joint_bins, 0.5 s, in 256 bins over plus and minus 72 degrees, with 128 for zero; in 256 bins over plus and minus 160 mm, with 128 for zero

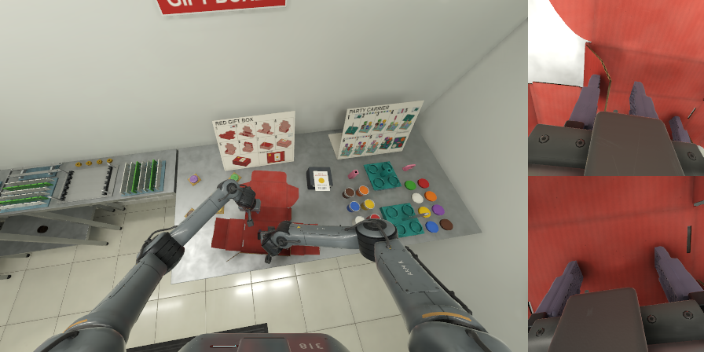R joints 42 17 -107 84 -35 -56 137, 321 -34 878, 31 0 -95, 0 -100 0, 93. L joints 29 12 -51 65 -66 -53 104, 426 54 923, 0 -9 -100, -7 -99 9, 40. Torso joints 697. Base. Head 0 66. Camera 220 0 1807, 41 0 -91, 0 -100 0

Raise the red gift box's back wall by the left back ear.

128 128 128 128 128 128 128 255 132 127 130 113 122 130 123 108 128 128 128 128 128 128
